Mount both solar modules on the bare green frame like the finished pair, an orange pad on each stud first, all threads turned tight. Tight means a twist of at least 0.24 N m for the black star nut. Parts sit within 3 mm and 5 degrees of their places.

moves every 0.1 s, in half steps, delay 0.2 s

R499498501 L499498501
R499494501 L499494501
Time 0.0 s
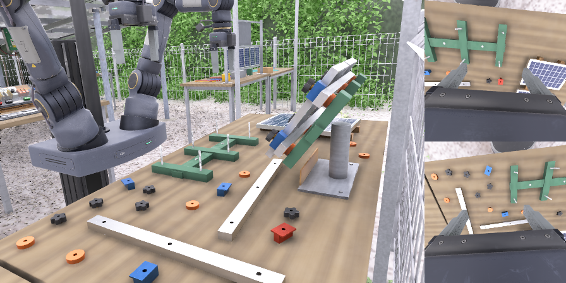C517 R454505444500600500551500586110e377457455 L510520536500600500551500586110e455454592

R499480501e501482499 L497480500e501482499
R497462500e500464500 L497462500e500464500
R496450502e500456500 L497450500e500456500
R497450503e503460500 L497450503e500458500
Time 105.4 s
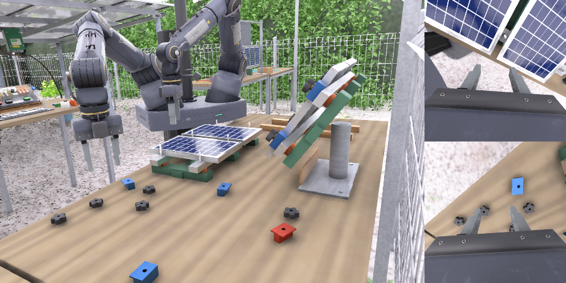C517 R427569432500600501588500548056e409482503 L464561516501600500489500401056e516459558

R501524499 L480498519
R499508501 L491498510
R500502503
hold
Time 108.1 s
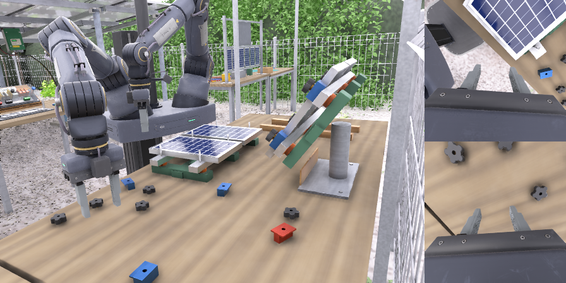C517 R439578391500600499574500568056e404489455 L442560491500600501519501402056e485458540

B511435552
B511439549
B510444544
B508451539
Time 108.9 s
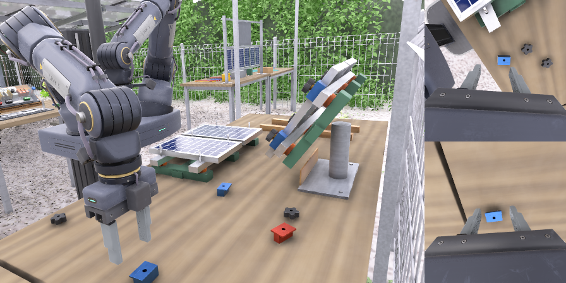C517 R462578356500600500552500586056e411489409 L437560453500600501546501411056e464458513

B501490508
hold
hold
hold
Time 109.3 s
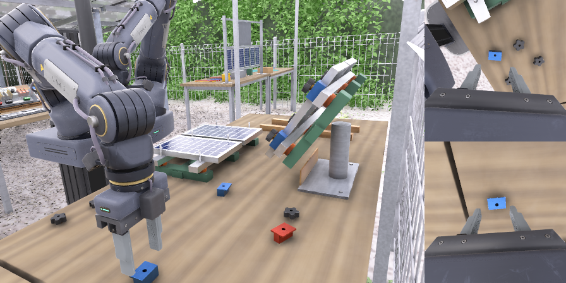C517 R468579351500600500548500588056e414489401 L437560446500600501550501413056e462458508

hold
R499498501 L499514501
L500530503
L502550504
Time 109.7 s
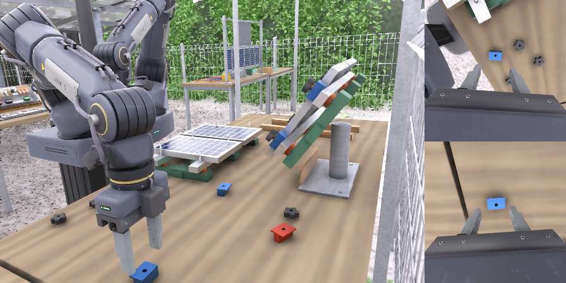C517 R468578351500600500548500588056e414489401 L437560447500600501550501413056e461458508

R500500503 L500566503500498500500
R500510503 L500570503
R502522504 L500568503
R502530504 L500558503
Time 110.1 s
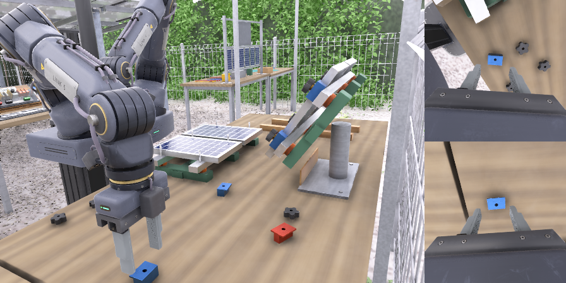C517 R468578351500600500548500588056e414489401 L437569447500600501550501414056e461463503

R500532503 L500548503499500499500
R500528503 L500536503
R500520503500498500460 L500524503500500500460
R499508504500498500460 L500510503499500501460
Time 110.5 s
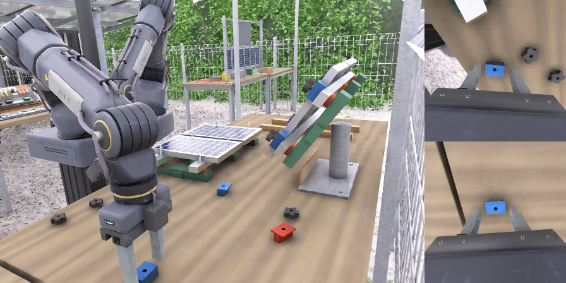C517 R468585351500600500548500588056e415493400 L438584446500600501551501414056e460470497

R499502504500500500460 L500502503499500499460
L500498503499500499460
L499498501500500500460
R500496503500500500460
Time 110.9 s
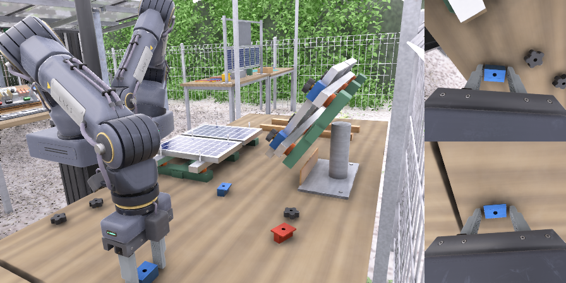C517 R468588351500600500547500588056e416495399 L438588447500600500551500414046e460471496

R500496503500500500490
R500496503500500500490
R499494504500500500490 L499494504
R501482511500504500500 L499478504
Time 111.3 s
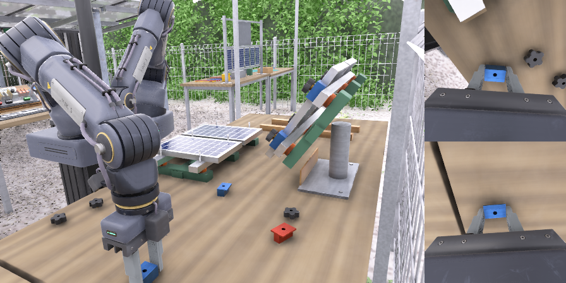C517 R468588351500600500547500588040e416495399 L438588447500600500551500414039e460472495

R503466524500510500500 L502458507500498500500
R510458558500524500500 L509430517
R516458590500540500500 L519412533500496500500
R521458611500548500500 L533412556500492500500
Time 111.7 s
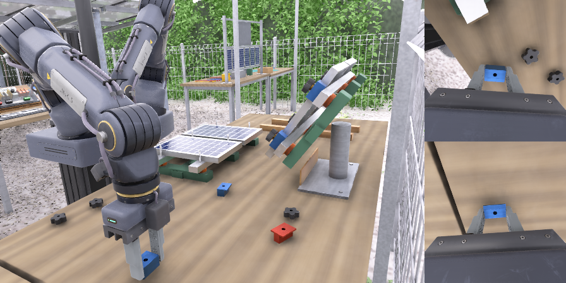C517 R468584354500600500550500586040e415491400 L438583447500600500551500414039e460468498

R520460612500550500500 L545430576500490500500
R521460614500552500500e506436544 L557452589500488500500
R522458616501552501500 L563472600500486500500
R522458616501552501500 L563484603500484500500
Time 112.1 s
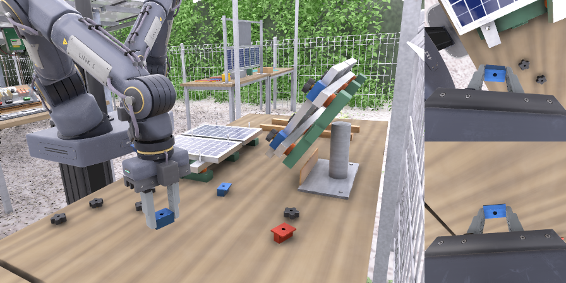C517 R472576375500600500576500565040e415474409 L445566458500600500556500417039e465455513

R520460615500552500500 L562488602501484499500
R522460616500552500500 L565490604503486500500
R521460614500552500500 L563490603501486501500
R522458616500552500500 L565488604500486500500
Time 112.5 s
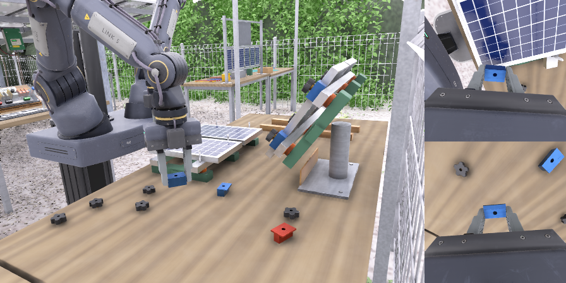C517 R477567400500600500595500531040e417461420 L458561480500600500565500424039e471446533

R522458616500552500500 L563488603501486499500
R520460615503552500500e510472549 L562488602501486499500
R520462609503550500500e508476545 L563490600500484500500
R518464602500546500500e511480548 L562490602500484500500
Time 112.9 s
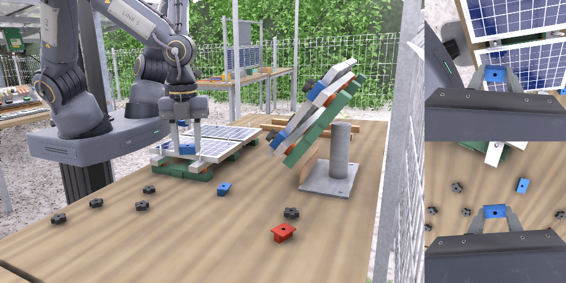C517 R482558429500600500599500488040e420452434 L474559505500600500573500432039e474441554

R516470593500542500500e511484545 L563488603501486499500
R511486569500532500500e514492532 L563488603501486499500
R508502542500520500500 L562488599501486499500
R504506520501510499500 L558488590501486499500
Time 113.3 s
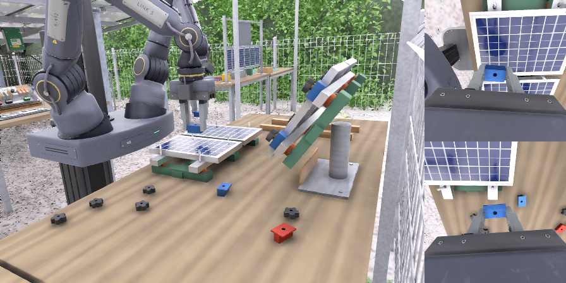C517 R486551450500600500590500456040e422447444 L488556527500600500581500441039e469439574

R499504507 L549492577501488499500
R497502500 L536502559501492499500
L522512536501496499500
L511512515
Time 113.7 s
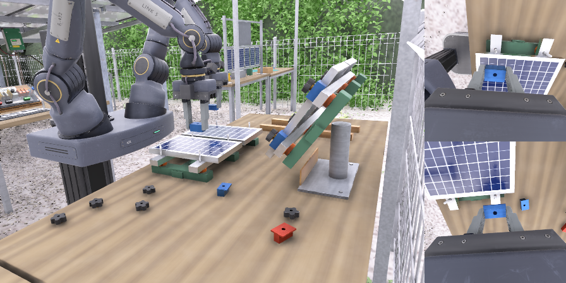C517 R487552454500600500587500450040e424447446 L498555545500600500586500448039e461439584

hold
L499500501
hold
R497498500
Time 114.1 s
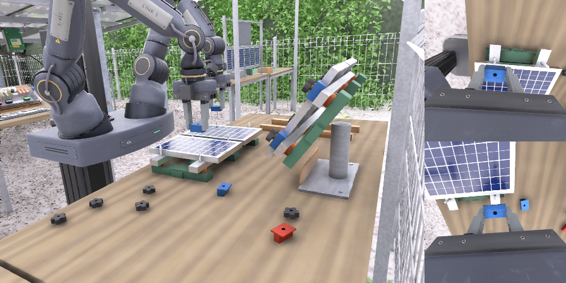C517 R487552454500600500587500450040e424447446 L502557550500600500587500450039e463439583

hold
hold
L499498499
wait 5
R496500499 L496500499
hold
L496498499
hold
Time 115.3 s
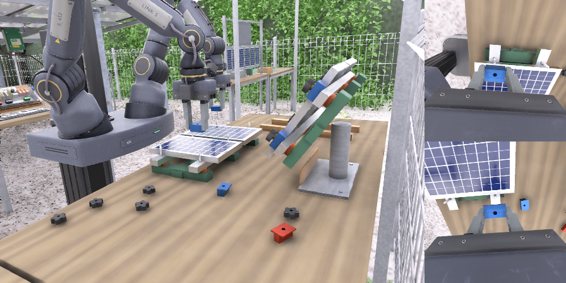C517 R487552454500600500587500450040e424447446 L502557549500600500587500450039e463439583

hold
R500518500 L499520501
R501538501499500501500 L497540503500498500500
R500546500 L499538501
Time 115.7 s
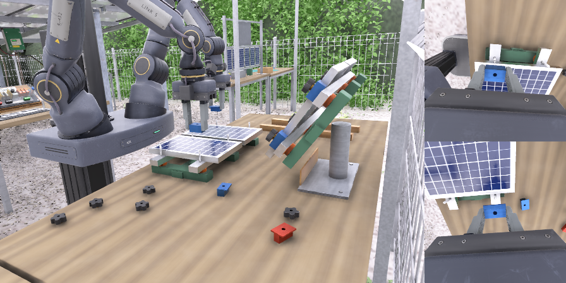C517 R486552453500600500587500450040e424447446 L501557549500600500587500450039e463439583

R499542501 L499524501500500500500
R496534502 L497518500
R497524500 L497518500
R499518499 L497518500
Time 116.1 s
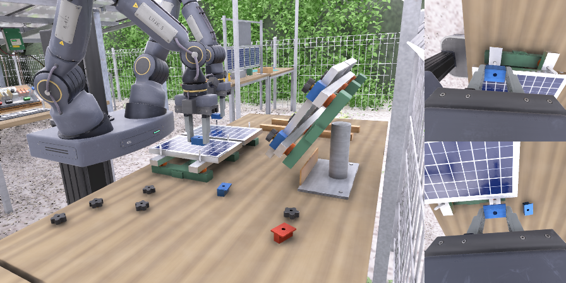C517 R487562454499600500587500450040e430450446 L501565550500600500587500451039e470441580

R497518500 L497520500
R497520500 L497518500
R497520500 L499514501
R497518500 L497508500
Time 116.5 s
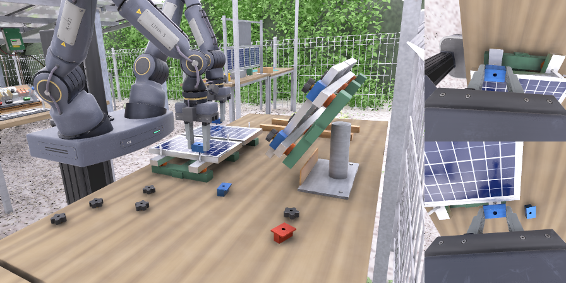C517 R487567454500600500587500450040e433452446 L501570550500600500587500450039e474442577

R497514500
R497508500 L497498500
hold
hold
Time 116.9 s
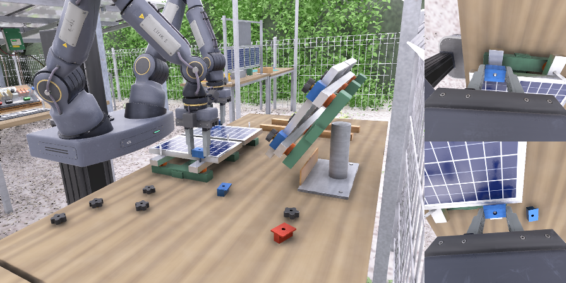C517 R487571454500600500587500450040e435454446 L501571550500600500587500451039e477443576

R499498499494500503500
R499492499492502506500
R499490499493502505500
R497494500
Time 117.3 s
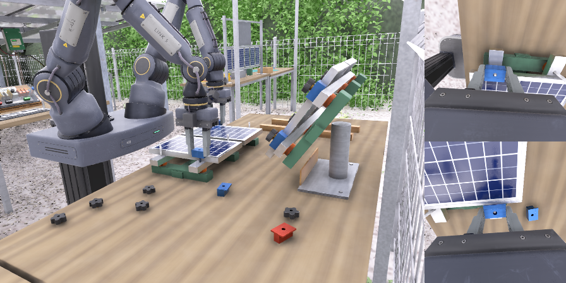C517 R487571453499600498587500450040e435454447 L501571550500600500587500450039e477443576

R497500500
R497504500
R497506500
R497506500
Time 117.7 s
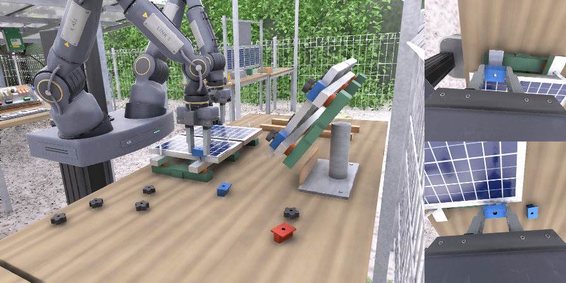C517 R487570453497600495586500450040e436453449 L501571550500600500587500450039e477443576

hold
hold
hold
R499506499506500497500 L499506499
R500514500508500494500 L499512499
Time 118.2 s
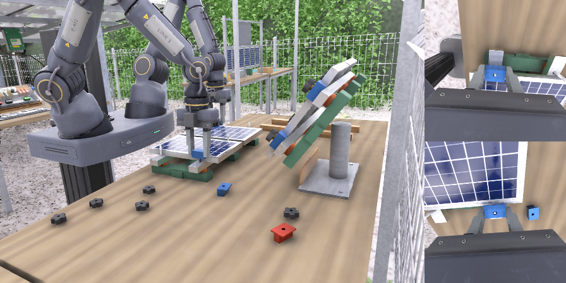C517 R487571453497600495586500450040e437454449 L501571550500600500587500450039e477443576

R499516501507500495500 L497514500
R497512500503500500511 L499512501500500500511
hold
hold
